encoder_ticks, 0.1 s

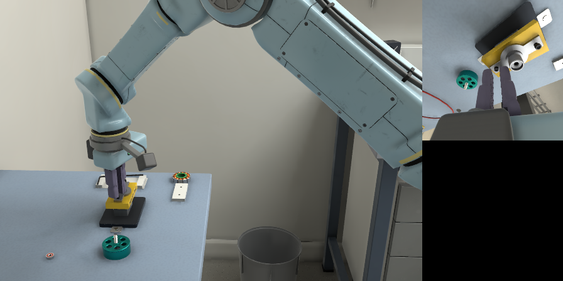R joints 23 47 -9 85 -7 57 -25, 580 -280 70, 0 0 -100, -43 -90 0, 10. Torso joints 534. Base. Camera 360 487 502, 6 -92 -40, -100 -6 -1
2312,2581,1951,3010,1971,2700,1768,10,534,0,0,2048

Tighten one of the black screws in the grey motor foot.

2368,2574,2042,3017,1886,2693,1498,10,534,0,0,2048
